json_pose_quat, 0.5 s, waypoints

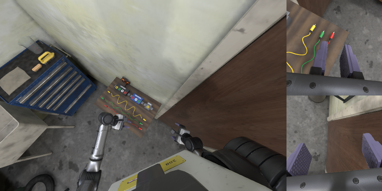R 115 -248 159, 48 9 -87, 72 -61 33, 94. L 287 71 208, -41 -58 -71, -82 57 0, 26. Base. Camera 210 -19 932, 32 -12 -94, -36 -93 0
{"right": {"position": [0.115, -0.248, 0.159], "rotation": [0.067, 0.864, 0.437, 0.241], "gripper": 0.094}, "left": {"position": [0.287, 0.071, 0.208], "rotation": [0.341, 0.427, -0.819, 0.175], "gripper": 0.026}, "base": [0.000, 0.000, 0.000]}

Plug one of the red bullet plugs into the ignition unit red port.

{"right": {"position": [0.116, -0.249, 0.159], "rotation": [0.068, 0.864, 0.438, 0.241]}, "left": {"position": [0.288, 0.070, 0.208], "rotation": [0.340, 0.427, -0.819, 0.176]}, "base": [0.029, 0.021, -0.245]}
